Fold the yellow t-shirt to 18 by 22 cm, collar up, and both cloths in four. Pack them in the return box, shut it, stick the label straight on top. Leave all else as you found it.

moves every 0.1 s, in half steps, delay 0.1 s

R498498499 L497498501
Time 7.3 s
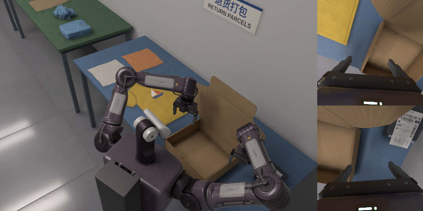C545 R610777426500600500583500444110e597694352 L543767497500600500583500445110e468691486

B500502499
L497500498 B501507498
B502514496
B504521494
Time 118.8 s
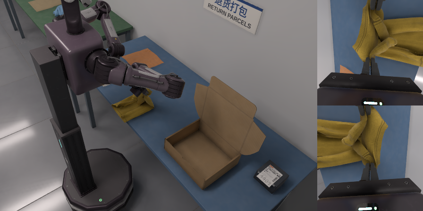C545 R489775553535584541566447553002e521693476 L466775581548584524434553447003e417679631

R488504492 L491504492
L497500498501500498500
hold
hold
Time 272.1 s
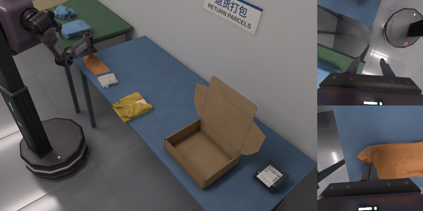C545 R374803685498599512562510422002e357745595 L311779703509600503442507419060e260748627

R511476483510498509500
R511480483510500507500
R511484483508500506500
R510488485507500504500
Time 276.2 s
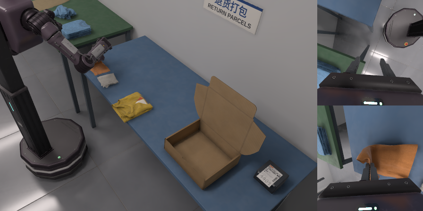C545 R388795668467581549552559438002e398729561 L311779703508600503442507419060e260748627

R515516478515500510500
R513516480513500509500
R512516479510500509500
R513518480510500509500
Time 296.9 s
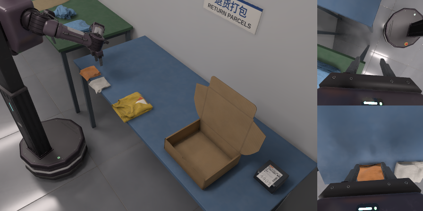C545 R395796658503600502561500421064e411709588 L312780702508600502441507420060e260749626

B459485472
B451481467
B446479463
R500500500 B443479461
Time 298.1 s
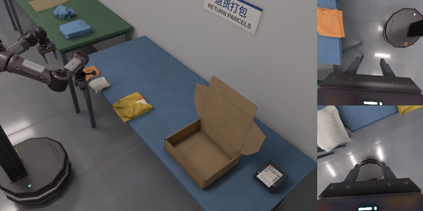C545 R387796571504600502538500407064e384709501 L318779635509600501422507438060e249749578

hold
hold
hold
hold
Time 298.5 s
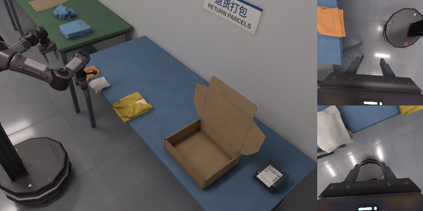C545 R388796573504600501538500407064e384709501 L319779637509600500422507438060e249749578

hold
hold
hold
hold
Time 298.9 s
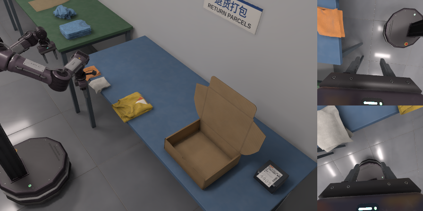C545 R388796572504600501538500407064e384709500 L319779636509600500422507438060e249749578

R497498501502496497506 L504498501502500497510
R497498501502492494500 L510498500503500495500
R497498501502486489500 L519500501506500492500
R499498504505482486500 L528500505508500488500
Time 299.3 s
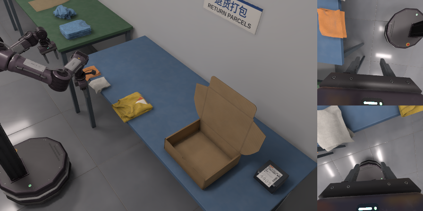C545 R388796573507600503542499409066e384709500 L321779636511599502422510438060e249749578

R500500507506478485500 L533502505509500487500
R499500509507476483500 L536502507513500485500
R497500508505474482500 L536502507513500485500
R497498508505474482500 L534504504511500483500
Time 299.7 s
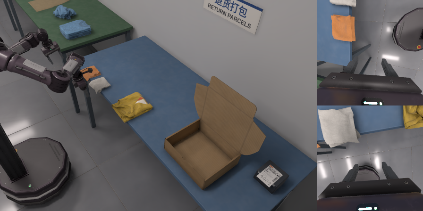C545 R388796574518598509557497418070e384709497 L329780638522597510424523440070e246749580

R499500509508474481500 L534504504511500483500
R499500509508474481500 L533506505511500483500
R498500511505474482500 L533506505511500483500
R498500511505474482500 L531508504511500483500
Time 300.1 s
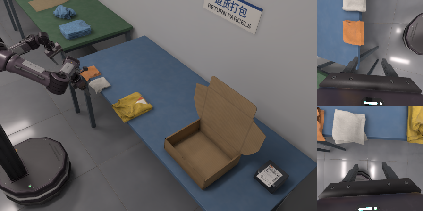C545 R388796576529594518572491431070e384708493 L337781639533593518427537442070e242749584

R497502512508474481500 L528508505511502483500
R497502512508474481500 L527508503511502483500
R497500512508474481500e506484492 L526508501511500483500
R497500512508474481500 L523508501513500485500
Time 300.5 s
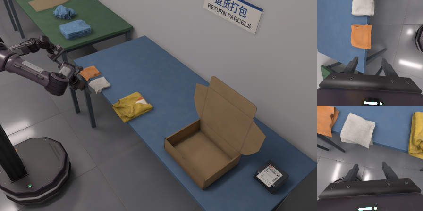C545 R388797579537588529582483446070e384707489 L343783640544586526432551447070e236748592

R497502512505474482500 L523508501513500485500
R494502513505474482500 L522508500511500483500
R494502513508474481500 L517510500511500483500
R495502514508474481500 L514510497511500483500
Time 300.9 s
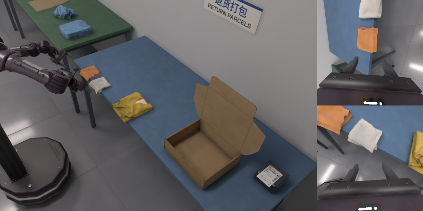C545 R387798582542581541589473462070e386703488 L349786640554577533439563452070e231746601

R494502513508474481500 L512510496511500483500
R494500513508474481500 L512512496512500486500
R494502513506476480500 L511512495510502485500e498500496
R495502514503478478500 L508512496510502485500
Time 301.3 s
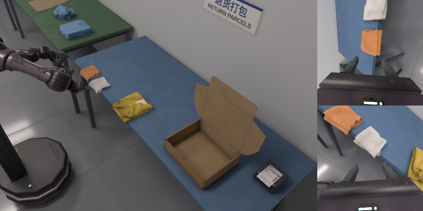C545 R386799585544572554590462478070e387702490 L352788640562567540447574458070e229745604

R495504514501482474500e494518523 L506512494510502485500
R495504514500486471500e488532521 L506514492509504487500
R495508511499488470500e485536522 L504516493507506486500
R495508511499486470500e484536523 L504516493507506486500
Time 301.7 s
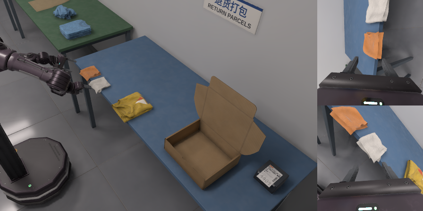C545 R386800588550563560582444490070e386705495 L354792638570557542455582464070e227745603

R495510511499486470500e482536524 L504520493508506488500
R494510513500486471500e479540524 L504522493508504488500
R493512514500486471500e476540525 L503522492507504486500
R494512513499486470500e473542523 L502524489507506486500
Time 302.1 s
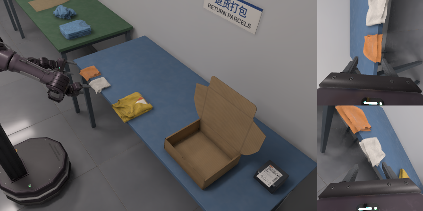C545 R385803591556551565569427499070e382713500 L355796637577547543462588471070e227745602

R494514513499488470500e468542519 L501524491506506487500
R493514514499488470500e464544517 L503524492506504487500
R493516514499486470500e463542516 L501526491509504487500
R493516514499486470500e462540513 L498528492509504487500
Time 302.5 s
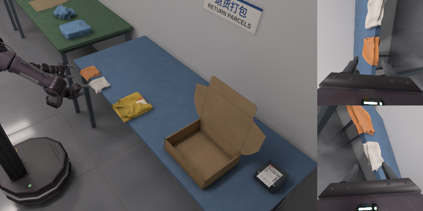C545 R384806594559539570550413506070e375722504 L356802635583537542471593477070e229746601

R493516514499486470500e459540514 L497530491506506487500
R490518515500486471500e457538514 L497530491506506487500
R491516513500488476500e458534513 L496526492508504488500
R492514512498490477500e464528514 L496522492507502490500
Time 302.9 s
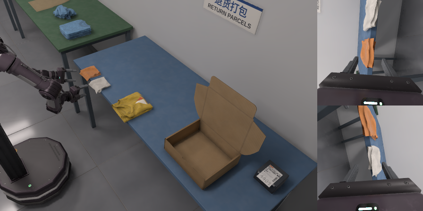C545 R382810598559526577528405511070e366731507 L356809634588526540479596484070e232747600

R494510508500492483500e472520513 L496516492504502493500
R495508504498496489500e479514505 L496512495503502495500
R499502502499498494500 L497506498
hold
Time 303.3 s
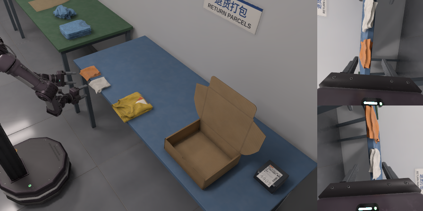C545 R381813600558521579517402513070e359736509 L355813632590520539484598487070e235748598

hold
hold
R498498499 L498498499
hold
R499498497
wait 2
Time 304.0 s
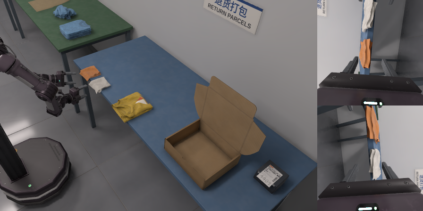C545 R381813599557520579516402513070e359736509 L355813632590520540484598487070e236748598

hold
R502498501501502498490 L502498501501498498490
R507496504502504497500 L508498503
R510496507503506495500 L513496506502494497500
R514496507502508494500 L516496508505492496500
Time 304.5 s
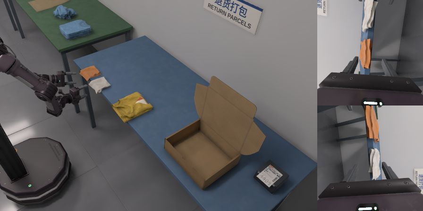C545 R382812600559519579515402512064e358737510 L356813633589519540485598488070e237748598

R517496511502510494500 L519496508506490494500
R518496512504512493500 L520494509506488494500
R520494513506512492500 L522494510506488494500
R519494511504512491500 L521494512506488494500
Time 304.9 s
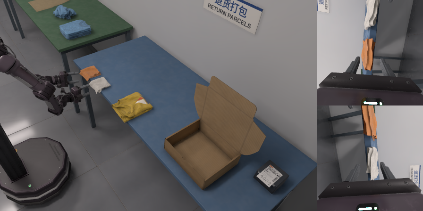C545 R386812603565514575511401509060e353739514 L360812635587514548489599491060e244749594

R518494510503512492500 L520494509506490494500
R513496509503510495500 L515496506505492496500
R510496507502506497500 L511496505504492498500
R507494504502504497500 L508496503
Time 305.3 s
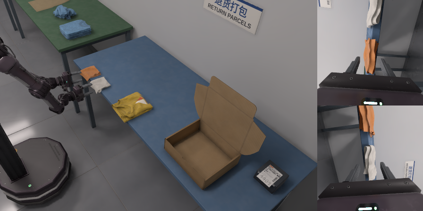C545 R390811605572508569506400505060e344742519 L365811637583508555494600494060e254749591

R503496499 L503498499501498498500
R498498499
hold
hold
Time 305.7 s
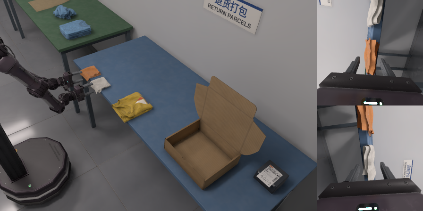C545 R392811606573507568505400504060e342742521 L366811637582507557495600496060e257749590

R500496500 L500496500
R502494501 L503494502
R503492502 L502492504
R503492502 L502492504
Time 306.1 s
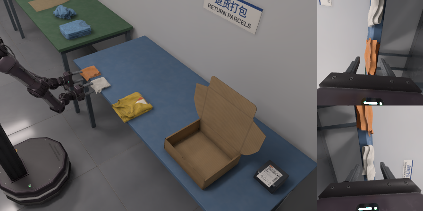C545 R392810606573507568505400504060e343742521 L367810638582507557495600495060e257749590

R503494502 L503494502
R504494505 L505494503
R504496505 L504496505
R505498503 L504498505
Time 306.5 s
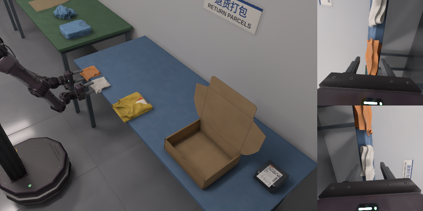C545 R393809607573507568505400504060e344741521 L368809639582507557495600496060e257749591

R505498503 L507498504
R506496506 L507498504
R507496504 L504498505
R505498503 L504498505
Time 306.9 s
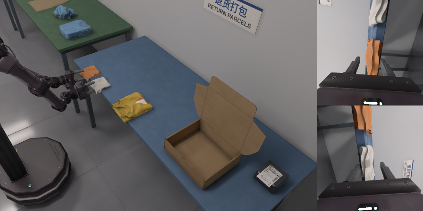C545 R395809608573507568505400504060e343741522 L369809640582507557495600496060e259748591

R504498505 L505498503
R504498505 L505498503
R505498503 L505498503
R505498503 L505498503
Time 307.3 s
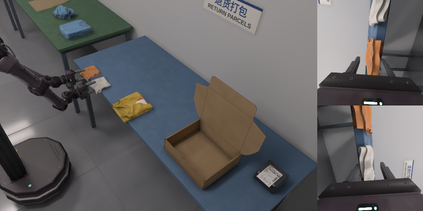C545 R396809610573507568505400504060e342741524 L371809641582507557495600496060e261748592

R505498503 L507498504
R505498503 L506498506
R498496499 L495498497
hold
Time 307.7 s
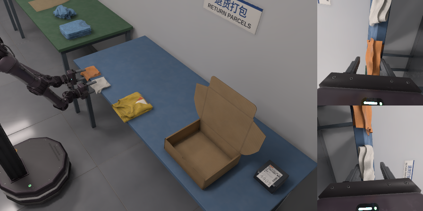C545 R397809610573507568505400504060e341741525 L372809642582507557495600495060e263748593

hold
hold
L498498499
hold
R498498496
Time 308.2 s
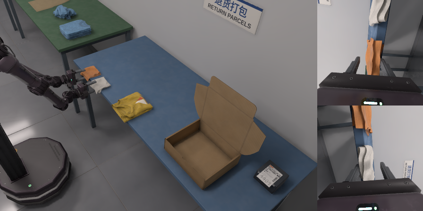C545 R397809610573507568505400504060e342741525 L371809642582507557495600495060e262748592

R496500495 L497500498
R495502497 L495502497
R497502498 L497504498
R498502499 L498504499
